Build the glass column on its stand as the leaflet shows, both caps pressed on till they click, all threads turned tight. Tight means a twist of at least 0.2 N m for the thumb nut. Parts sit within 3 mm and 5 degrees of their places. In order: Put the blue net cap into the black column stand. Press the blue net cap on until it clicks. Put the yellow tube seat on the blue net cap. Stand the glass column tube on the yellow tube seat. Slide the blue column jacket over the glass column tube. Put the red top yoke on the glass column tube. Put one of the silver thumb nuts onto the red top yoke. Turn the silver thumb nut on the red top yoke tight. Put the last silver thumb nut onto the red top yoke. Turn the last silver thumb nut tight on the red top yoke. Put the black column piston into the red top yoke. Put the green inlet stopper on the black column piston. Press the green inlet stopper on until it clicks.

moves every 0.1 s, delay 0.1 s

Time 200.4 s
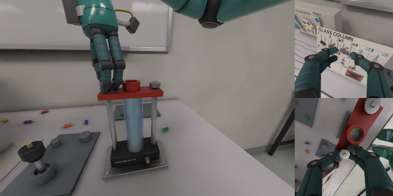C521 R480512304500600500556500417017t500482645i512516646m488517647e546467334 L367488269456553572585500552031t500525645i512476647m488477646e392451152 E458521

R501500500500560501500e502494500
R501500500500560501500
R500500501499559501500
R500500501499560500500
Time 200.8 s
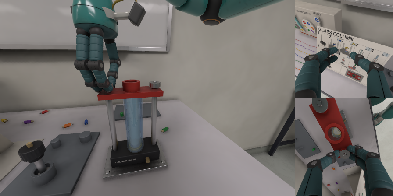C521 R480512304499600500463500407018t500482645i512516646m488518647e547465334 L367488269456553572585500552031t500525645i512476647m488477646e392451152 E458521

R500500501500561500500i500492497m500489496e501494500
R500500501500560500500t500513495i500490496m500487495
R500500501500560501500t500514494i500489496m500486495
R500500501500560501500t500515494i500488496
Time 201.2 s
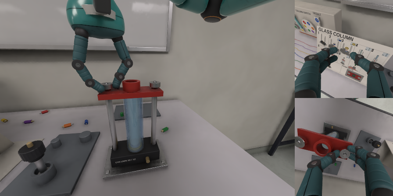C521 R480512304500600500408500460017t500483645i512516646m488518647e547464334 L367488269456553572585500552031t500525645i512476647m488477646e392451152 E458521

R501500501500560500500
R500500501500560500500e501493500
R500500501500561500500
R501500502500561501500
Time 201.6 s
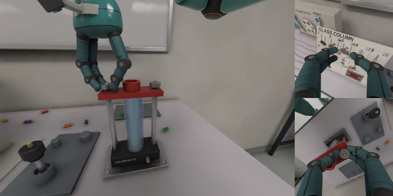C521 R480511303500600500417500555017t500483645i512516646m488518647e547461334 L367488269456553572585500552031t500525645i512476647m488477646e392451152 E458521

R501500502500560501500
R501500502500560500500
R501501501500560500500e501493499
R501501501500560500500
